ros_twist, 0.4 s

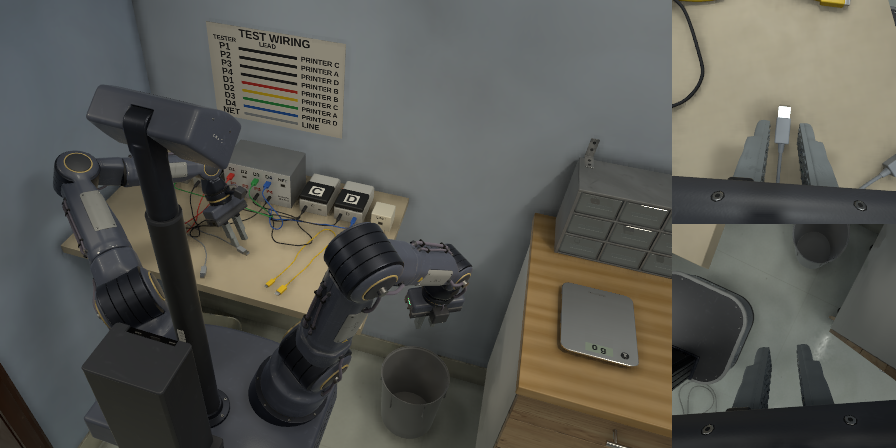R 274 -384 135, 18 10 -98, 49 -87 0, 22. L 465 163 46, -14 -40 -90, -95 32 0, 23. Base. Camera -547 -414 1116, 72 21 -66, 31 -95 3

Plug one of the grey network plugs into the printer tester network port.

right_twist: {linear: {x: 0.000, y: 0.000, z: 0.000}, angular: {x: 0.00, y: 0.00, z: 0.00}}
right_gripper: {position: 0.022}
left_twist: {linear: {x: 0.000, y: 0.000, z: -0.071}, angular: {x: 0.00, y: 0.00, z: -0.01}}
left_gripper: {position: 0.023}
cmd_vel: {linear: {x: 0.000, y: 0.000}, angular: {z: 0.000}}
